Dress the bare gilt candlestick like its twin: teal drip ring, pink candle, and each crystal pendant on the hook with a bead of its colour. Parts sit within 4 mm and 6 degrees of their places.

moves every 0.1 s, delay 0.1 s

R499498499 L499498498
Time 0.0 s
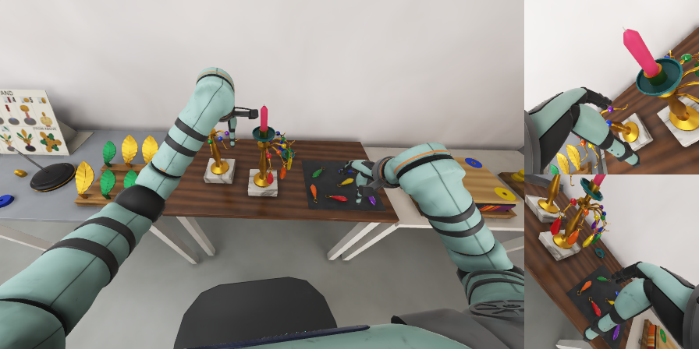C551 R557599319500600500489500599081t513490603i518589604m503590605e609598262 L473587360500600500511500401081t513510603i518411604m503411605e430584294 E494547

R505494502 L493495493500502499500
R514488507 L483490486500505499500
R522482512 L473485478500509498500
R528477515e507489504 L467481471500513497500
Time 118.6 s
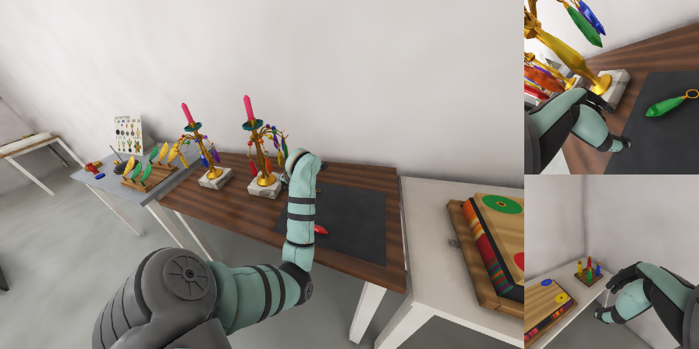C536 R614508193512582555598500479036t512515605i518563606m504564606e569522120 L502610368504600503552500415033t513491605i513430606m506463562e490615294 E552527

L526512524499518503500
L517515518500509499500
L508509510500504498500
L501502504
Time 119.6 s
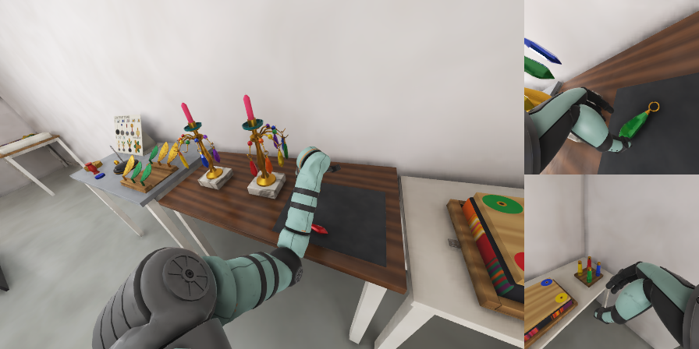C536 R614508193512582555598500479036t512515605i518563606m504564606e569522120 L513616377500600500531500405033t513491605i513430606m506463562e486613303 E552527

hold
hold
hold
L500504499t500494500i500504500
L502510499
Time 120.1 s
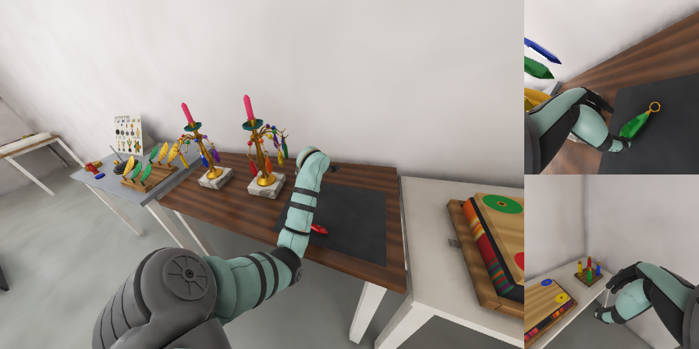C536 R614508193512582555598500479036t512515605i518563606m504564606e569522120 L513616377500600500531500405033t513491605i513430606m506463562e485613303 E552527

L502512499t500494500i500504500
L500511499t500496500i500505500e492504500
L499511499t500496500i500505500
L499510500t500496500i500506500
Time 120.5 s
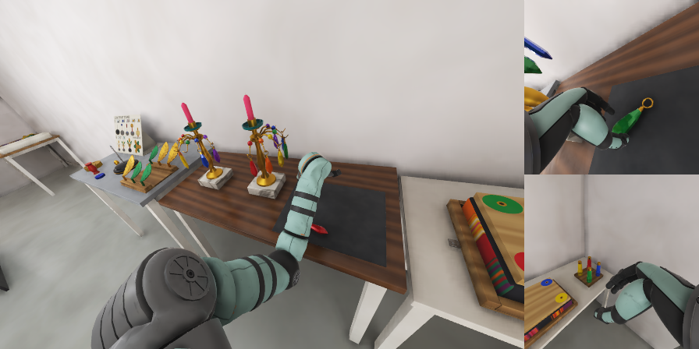C536 R614508193512582555598500479036t512515605i518563606m504564606e569522120 L514622377500600500531500405024t513485605i513435606m506463562e483615302 E552527

L499505500t500496500i500506500
Lt500496500i500506500
Lt500496500i500506500
Lt500495500i500507500
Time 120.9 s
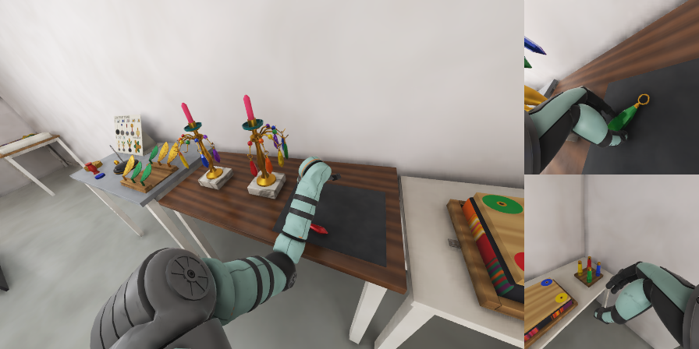C536 R614508193512582555598500479036t512515605i518563606m504564606e569522120 L514625377500600500531500405016t513481605i513442606m506463562e481616302 E552527

Lt500495500i500507500
Lt500499499i500504499
Lt500494498i501508497m500500499
Lt501488497i502512496m500500497
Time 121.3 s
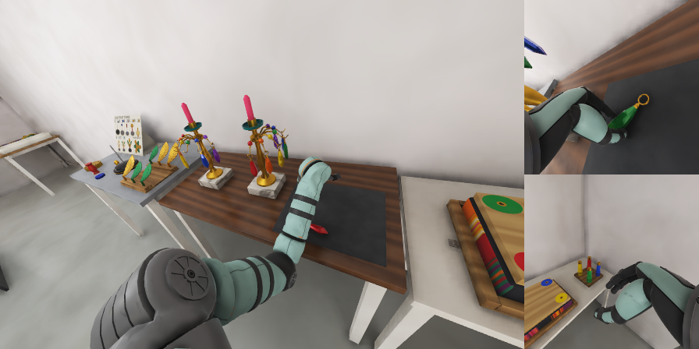C536 R614508193512582555598500479036t512515605i518563606m504564606e569522120 L514624377500600500531500405012t513479605i512446606m506463562e481616302 E552527

L499499500t501485496i502513495
Li502513496m500500497
Lt501485496m500500497
hold
Lm500500497
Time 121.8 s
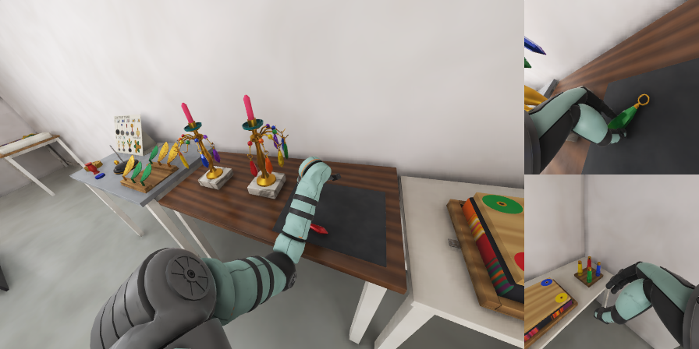C536 R614508193512582555598500479036t512515605i518563606m504564606e569522120 L514625377500600500531500405010t513478604i513447605m506463558e481616302 E552527

hold
L499497500
L498489499t501486496m500500498
L495481497500498500500
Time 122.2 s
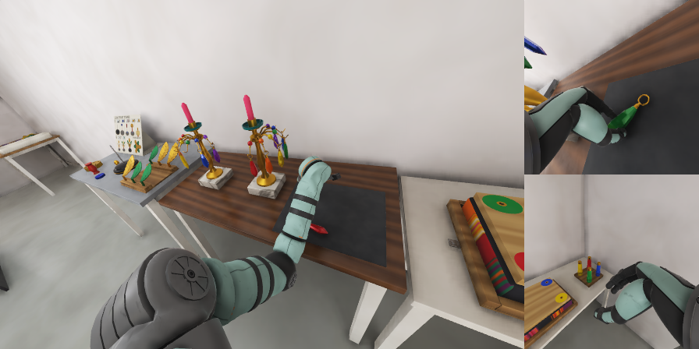C536 R614508193512582555598500479036t512515605i518563606m504564606e569522120 L514624377500600500531500405010t513477604i513447605m506463555e482616302 E552527

L482484491500490501500
L468491484500481501500i503514495m500499498
L456495483503478496500e497511482
L450497485506478490500e486515481
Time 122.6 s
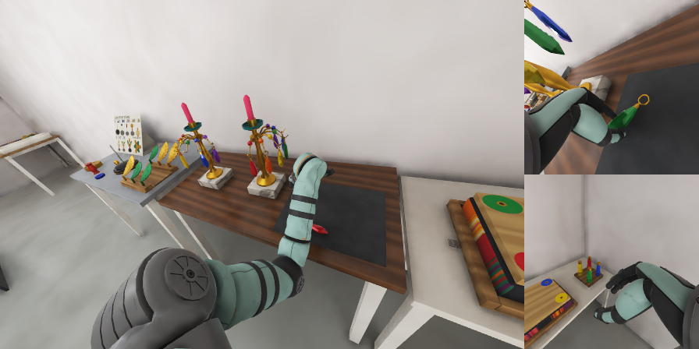C536 R614508193512582555598500479036t512515605i518563606m504564606e569522120 L504618372501600501549500413010t513477604i514447605m506462553e485616298 E552527

L447496488509480488500
L445493492511482488500
L446491495511484489500
L448488497511485490500
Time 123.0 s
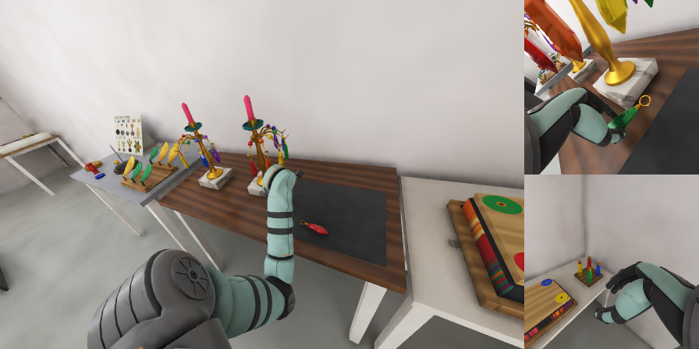C536 R614508193512582555598500479036t512515605i518563606m504564606e569522120 L481616368517597518572500430010t513477604i514447605m506462552e478623290 E552527

L448486499512486491500e478508498
L449484501512486491500e476507501
L450482503513487492500
L451481505513488493500
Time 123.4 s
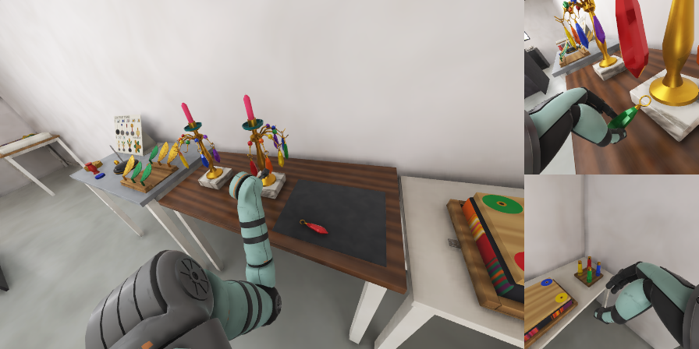C536 R614508193512582555598500479036t512515605i518563606m504564606e569522120 L459610368525588540585500447010t513477604i514447605m506462552e469626288 E552527

L452479506513488494500
L454478507514488494500
L455478509515488494500t503486496e475500508
L455477511515489495500
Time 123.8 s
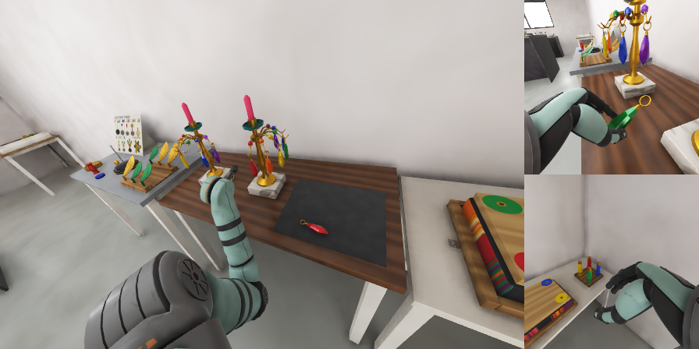C536 R614508193512582555598500479036t512515605i518563606m504564606e569522120 L438600372524575562593500463010t513477604i514447605m506462552e461626291 E552527

L456477512515490496500
L457476513516492496500
L458476515517494496500e469497505
L459476517518496496500e466496503
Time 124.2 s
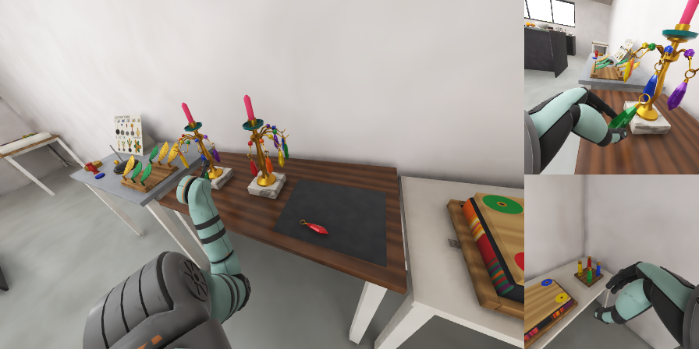C536 R614508193512582555598500479036t512515605i518563606m504564606e569522120 L419590379520556580597500476011t514477604i514447605m506462552e450625295 E552527

L460476520518498496500e469494503
L463478523517499497500e472492504
L472485524513500498500e480492507
L482492523508500499500e489493509
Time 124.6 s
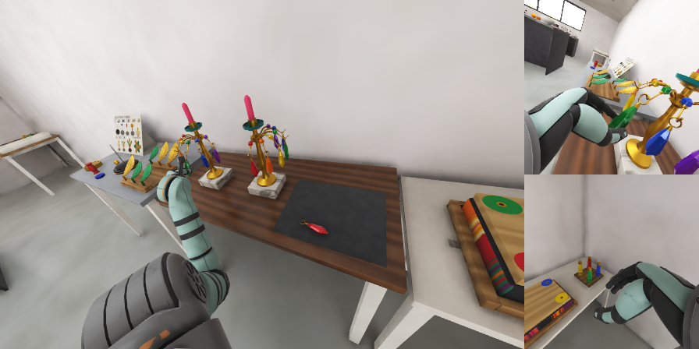C536 R615508193512582555598500479036t512515605i518563606m504564606e570522120 L402579388520533592598500479011t514477604i514447605m506462552e436623298 E552527

L493497514e495496506
L499499504501500500500
L500499500
hold
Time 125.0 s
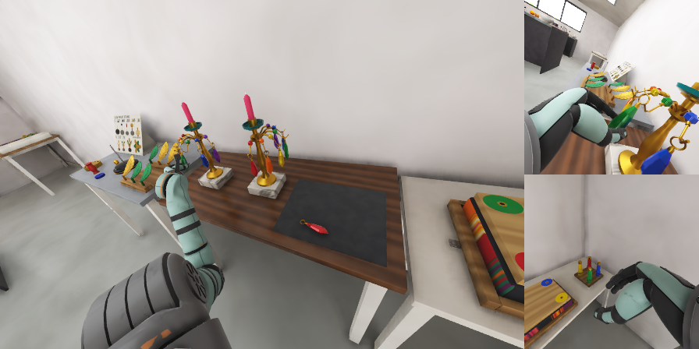C536 R614508193512583555598500479036t512515605i518563606m504564606e570522120 L399578393520528594598501479011t514477604i514447605m506462552e432620300 E552527

hold
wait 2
L501499499
hold
hold
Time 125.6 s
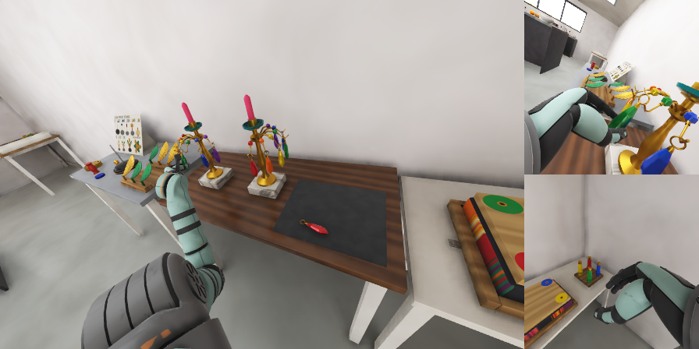C536 R614508193512583555598500479036t512515605i518563606m504564606e570522120 L399578393520528594598501479011t514477604i514447605m506462552e432620300 E552527

L499499499
hold
L499499501500500499500
L499501503498499498500
L500502505498499497500
L500503506501500497500
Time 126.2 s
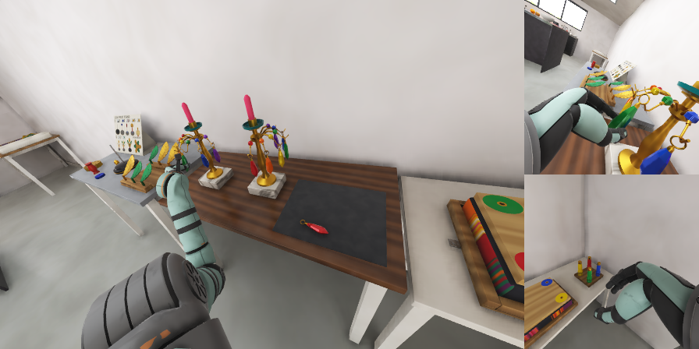C536 R614508193512582555598500479036t512515605i518563606m504564606e570522120 L399579394520529594598499479011t514477604i514447605m506462552e433620301 E552527

L500505507503500498500
L501506507505500499500
L501506507506500499500
L501505507506500498500
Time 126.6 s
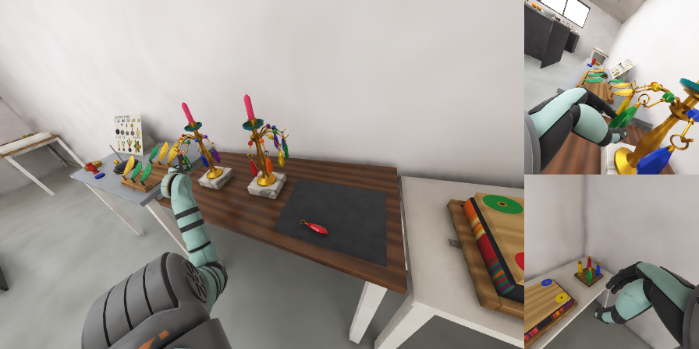C536 R614508193512583555598500479036t512515605i518563606m504564606e570522120 L400581398521525595598497479011t514477604i514447605m506462552e434620301 E552527

L502505507506500498500
L501504507507500499500
L501502507507500498500
L501501507508500498500
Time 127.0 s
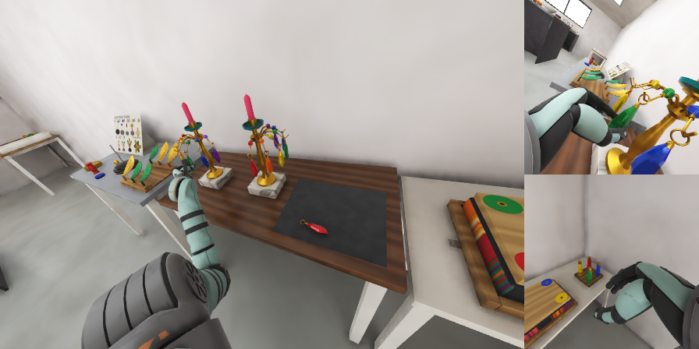C536 R614508193512583555598500479036t512515605i518563606m504564606e570522120 L401584401521515597598497479011t514477604i514447605m506462552e436622299 E552527

L501502505506500499500
L500503501
hold
L499500499
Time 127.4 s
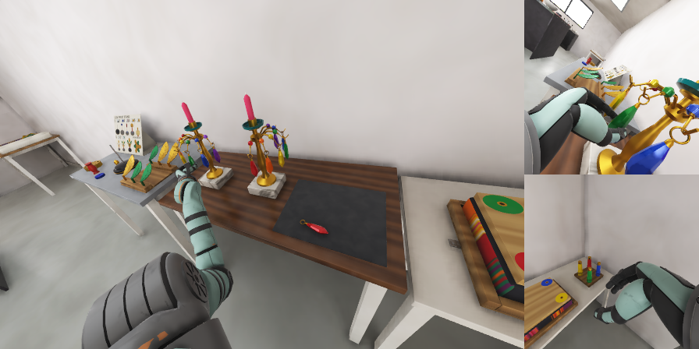C536 R614508193512583555598500479036t512515605i518563606m504564606e570522120 L401585404522507597598497479011t514477604i514447605m506462552e438622299 E552527

Lt502486496i500513496
hold
hold
Lt501493498i501506498
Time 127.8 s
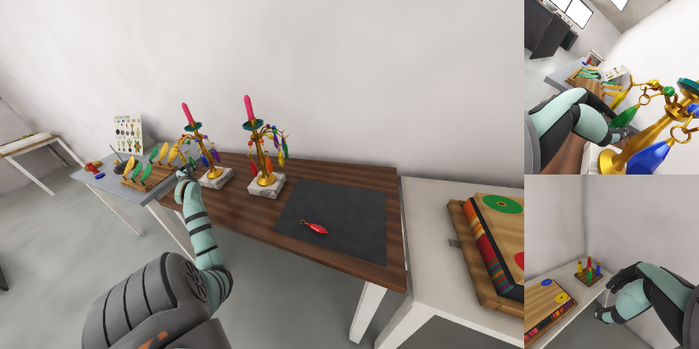C536 R614508193512582555598500479036t512515605i518563606m504564606e569522120 L401585404522507597598497479011t514478604i513447605m506462552e438622299 E552527

Lt500499500i501500500
Lt500501500i501499500
Lt500501500i500498500
Lt500502500i500498500
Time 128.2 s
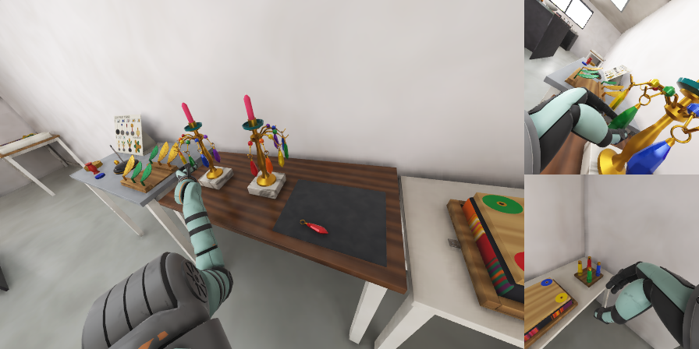C536 R614508193512582555598500479036t512515605i518563606m504564606e570522120 L401585404522507597598497479013t514479605i513446605m506462552e438622299 E552527

Lt500502500i500497500
Lt500507500i500492500m500501504
Lt500505500m500502506
Lt499503500m500502506
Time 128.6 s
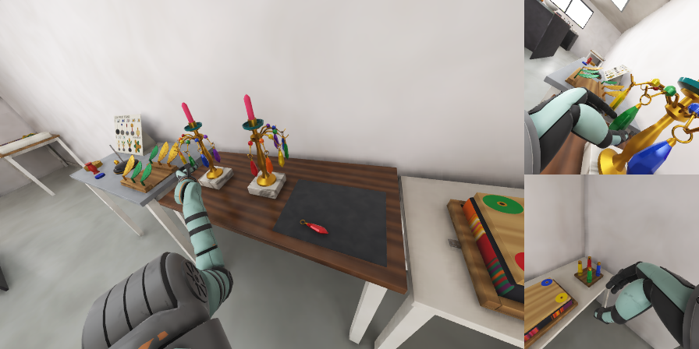C536 R614508193512583555598500479036t512515605i518563606m504564606e570522120 L401585404521507597598497479018t514482605i514442606m506462553e438622299 E552527

Lt499500500i499498500m499500505
Lm499499504
hold
Lm500500502
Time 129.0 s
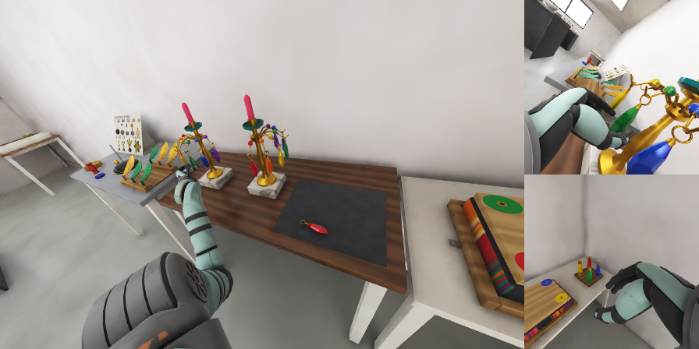C536 R614508193512583555598500479036t512515605i518563606m504564606e570522120 L401585404521507597598497479023t513485605i513437606m505464560e438622299 E552527

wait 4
L499498499
hold
hold
hold
L497498489t500505500i500495500
L496497479501500501500t500507500i500493500
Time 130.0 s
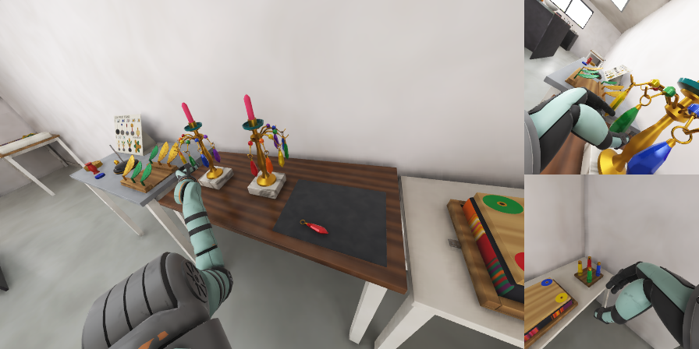C536 R614508193512583555598500479036t512515605i518563606m504564606e570522120 L401585403522507597598497479023t513485605i513436606m505464562e438622299 E552527

L499490474506502506500e487508474
L505483474510505511500e480507468
L515476482514508516500e482504475
L524470491517509520500e485500484
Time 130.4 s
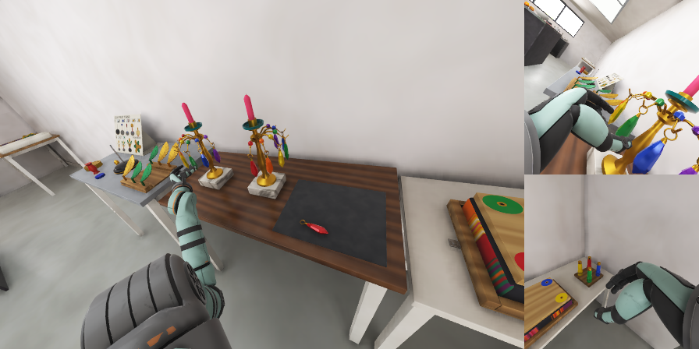C536 R614508193512582555598500479036t512515605i518563606m504564606e570522120 L403580393526500597596511474032t513491605i513430606m505464562e433626289 E552527

L532468494519509521500e488499491
L536468494520509520500
L539469491520509520500
L541470487520508520500
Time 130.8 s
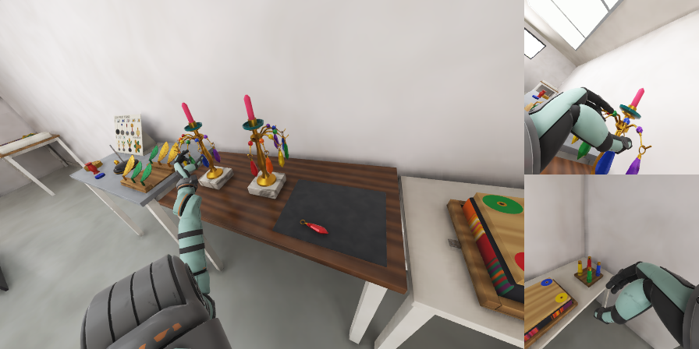C536 R615508193512583555598500479036t512515605i518563606m504564606e570522120 L418566389541484590583548471033t513492605i513430606m505464562e427625284 E552527

L542474483521508520500
L542477481522508519500
L542480478522508518500
L542483475523508518500
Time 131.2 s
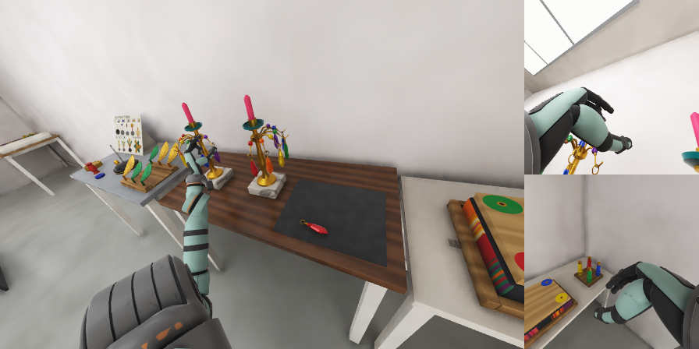C536 R614508193512582555598500479036t512515605i518563606m504564606e570522120 L437555382557472578561577483033t513492605i513430606m505464562e426625284 E552527

L542487472523508517500
L541491469523508516500e500499503
L540495468523508516500e499499504
L539498467523508516500e497497505
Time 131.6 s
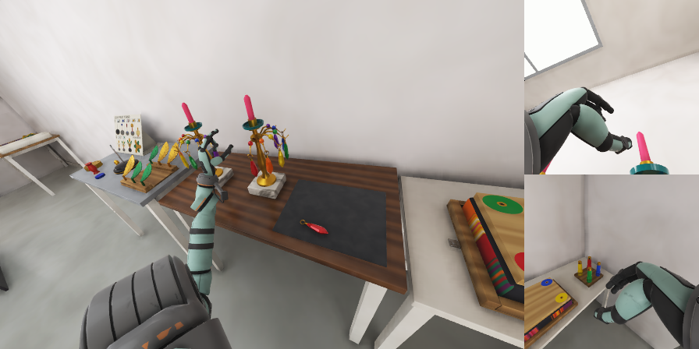C536 R614508193512583555598500479036t512515605i518563606m504564606e570522120 L454550370570466562541591503033t513492605i513430606m505464562e425624284 E552527

L538501465523509515500
L537505464523509514500
L535509465523509514500
L534512465523510514500
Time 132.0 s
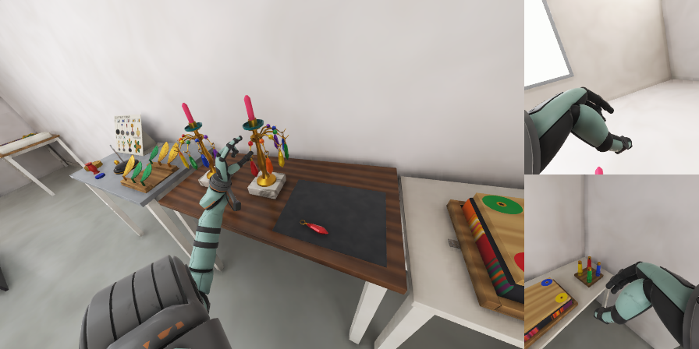C536 R615508193512582555598500479036t512515605i518563606m504564606e570522120 L474552352586466538520591535033t513492605i513430606m505464562e424624286 E552527

L533515464523511514500
L532518465523511513500
L531521466524511513500e496492515
L530525467524512514500e495490518
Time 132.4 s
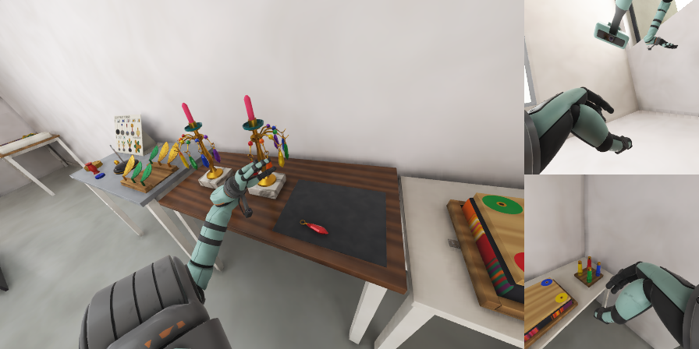C536 R615508193512582555598500479036t512515605i518563606m504564606e570522120 L490560336596475514511577563033t513492605i513430606m505464562e420621289 E552527

L528528470524512514500
L527530473524513514500
L525531476524513514500
L523532480523513514500
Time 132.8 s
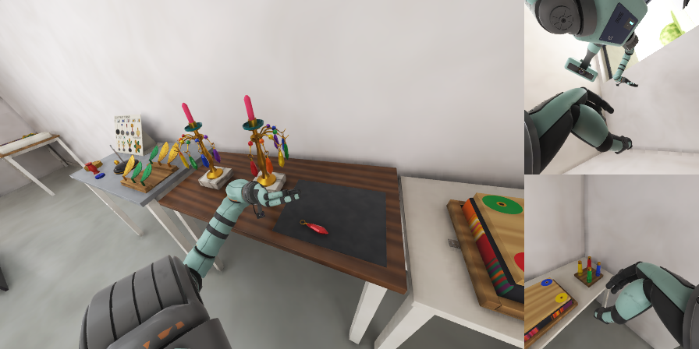C536 R615508193512582555598500479036t512515605i518563606m504564606e570522120 L503574322599494490511552584033t513492605i513430606m505464562e418616298 E552527

L522533485523514515500
L521534489523514515500
L519533495522513515500
L517532501522513516500
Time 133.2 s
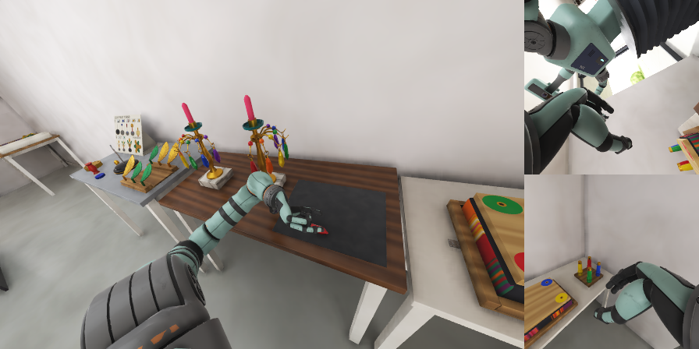C536 R614508193512583555598500479036t512515605i518563606m504564606e569522120 L512591315593522472522525594033t513492605i513430606m505464562e419606312 E552527

L514530506521513517500
L511528511520513517500e526470532
L507526517519514518500e529469530
L503523522518514519500e531467528
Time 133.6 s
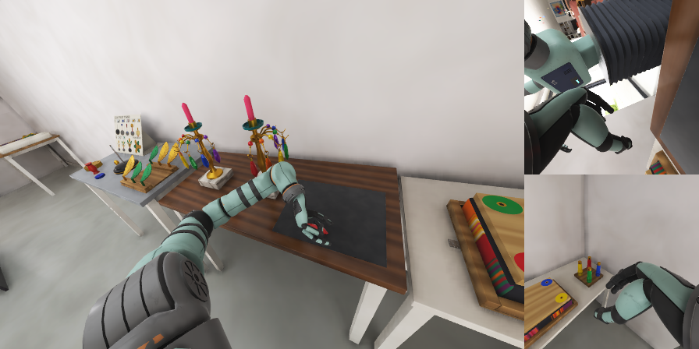C536 R614508193512583555598500479036t512515605i518563606m504564606e569522120 L518606319577554465539503592033t513492605i513430606m505464562e428593327 E552527

L498518527517513520500
L494513530515512521500
L494509529512510519500
L497506524509507515500
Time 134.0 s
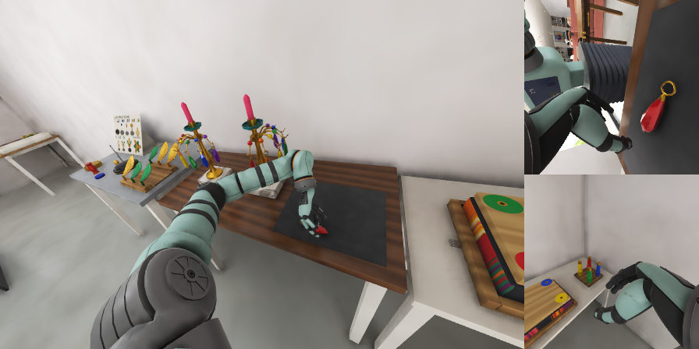C536 R614508193512583555598500479036t512515605i518563606m504564606e569522120 L516615331549581468557498582033t513492605i513430606m505464562e441578337 E552527

L499502513505504509500
hold
L499499499
hold
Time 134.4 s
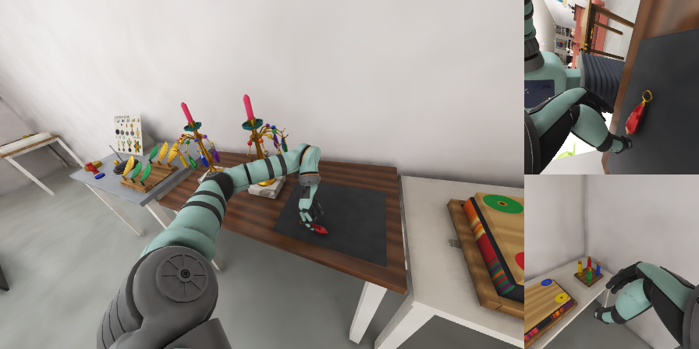C536 R614508193512583555598500479036t512515605i518563606m504564606e569522120 L515616337538588471561500579033t513492605i513430606m505464562e448571340 E552527

L499500499t500496500i500502500
L500505499t500494500i500504500
L501510499t500494500i500504500
L501511498t500496500i500505500
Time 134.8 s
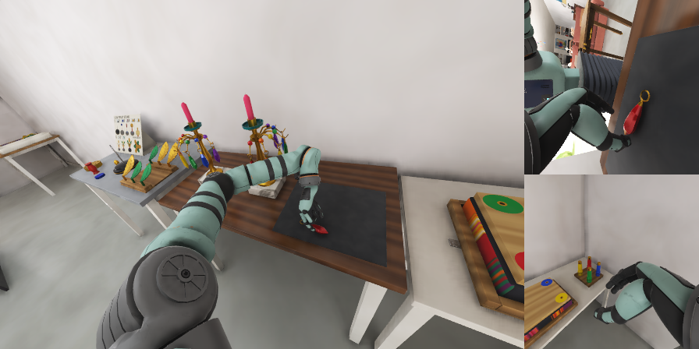C536 R614508193512582555598500479036t512515605i518563606m504564606e569522120 L515617337538588471561500579029t513489605i513431606m505464562e448572340 E552527

L500511498t500496500i500505500
L499511499t500496500i500506500
L499509500t500496500i500506500
L499505500t500496500i500506500
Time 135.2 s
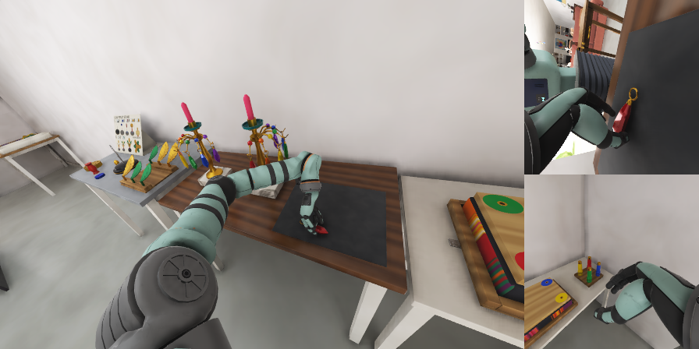C536 R614508193512582555598500479036t512515605i518563606m504564606e569522120 L515624336538588471561500579020t513483605i513438606m505464562e449575339 E552527

Lt500496500i500506500
Lt500495500i500507500
Lt500495500i500507500
Lt500494500i501508500
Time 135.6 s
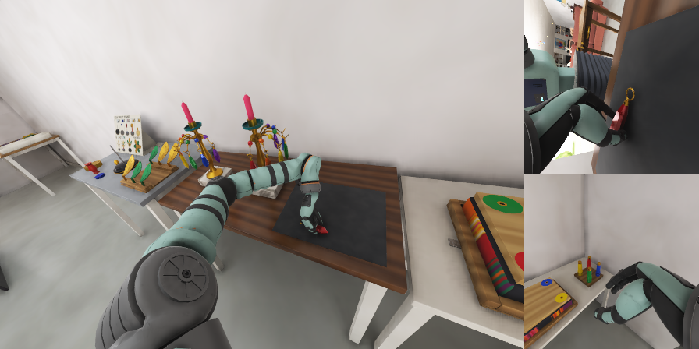C536 R614508193512582555598500479036t512515605i518563606m504564606e569522120 L515625337538588471561500579013t512479605i512444606m505464562e449575339 E552527

Lt501499500i501505499
Lt501494498i502509497m500500499
Lt501489496i502514495m500500497
Lt501485496i502516495
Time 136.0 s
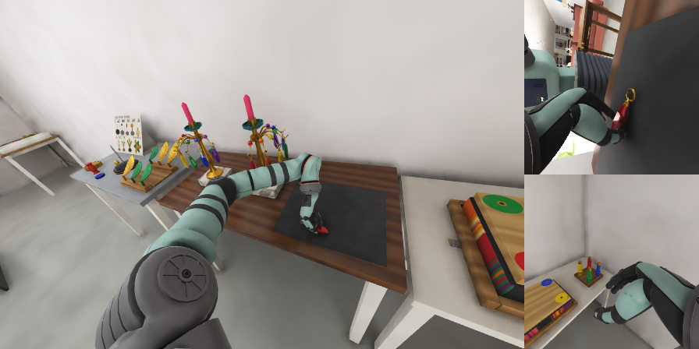C536 R614508193512582555598500479036t512515605i518563606m504564606e569522120 L515625337538588471561500579011t513478605i513446606m505463562e449575339 E552527

Lt501485496m500500497
Lm500500497
hold
Lm500500497
hold
L500498499
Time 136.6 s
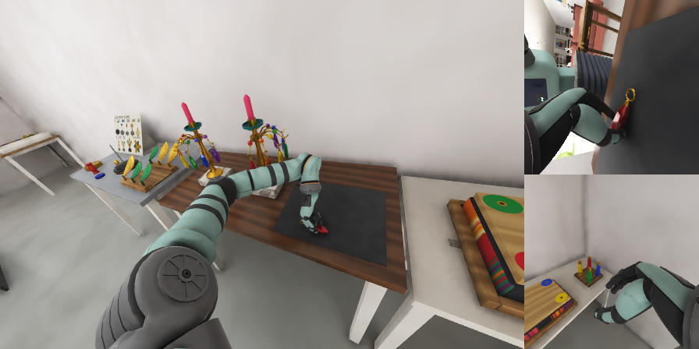C536 R614508193512582555598500479036t512515605i518563606m504564606e569522120 L515625337538588471561500579010t512477604i513447606m505463556e449575339 E552527

L500489499m500500498
L501477498t501488497i502513496m500500498
L507466492t501492498i501508497
L512460485t501493499i501507498m500499499
